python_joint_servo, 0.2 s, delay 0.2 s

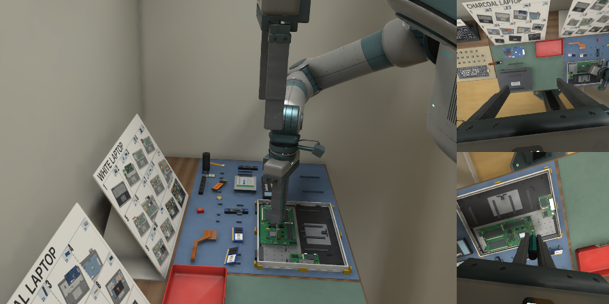R joints 51 47 -81 129 56 -90 105, 410 -207 94, 0 0 -100, 44 90 0, 19. L joints 118 43 -91 117 -64 96 -105, 486 194 513, 0 0 -100, 0 -100 0, 128. Torso joints 874. Base. Camera 550 908 736, -1 -92 -39, -100 -1 3
right.servo_j([0.883, 0.825, -1.414, 2.245, 0.985, -1.574, 1.837])
right.gripper.move(0.019)
left.servo_j([2.051, 0.752, -1.591, 2.041, -1.118, 1.682, -1.828])
left.gripper.move(0.128)
torso.move(0.874)
base.move(0.000, 0.000, 0.000)

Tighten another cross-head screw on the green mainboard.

right.servo_j([0.878, 0.827, -1.399, 2.247, 0.993, -1.582, 1.896])
right.gripper.move(0.000)
left.servo_j([2.050, 0.752, -1.592, 2.044, -1.119, 1.680, -1.827])
torso.move(0.875)
